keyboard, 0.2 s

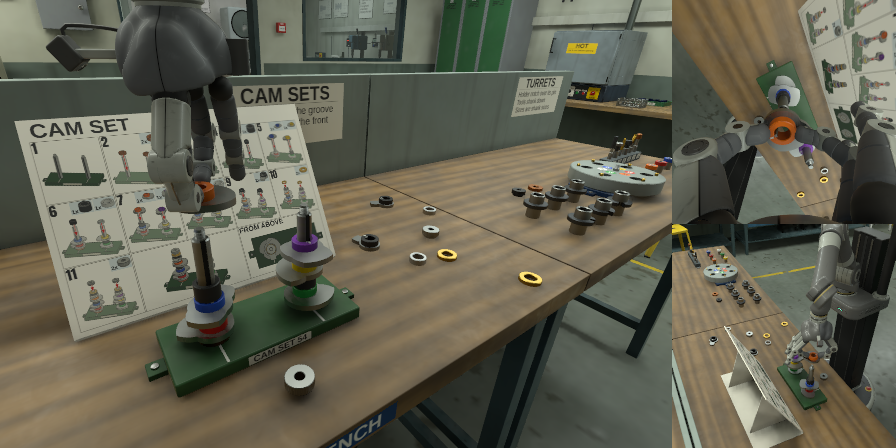R -145 145 376, 1 100 2, -12 -1 99, 28, tips 0 -29 157, 30 96 176, 0 23 159, -30 97 176. Camera 362, 1 43 90, 100 -3 0

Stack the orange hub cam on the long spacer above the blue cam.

> a4 f8 w1 x15
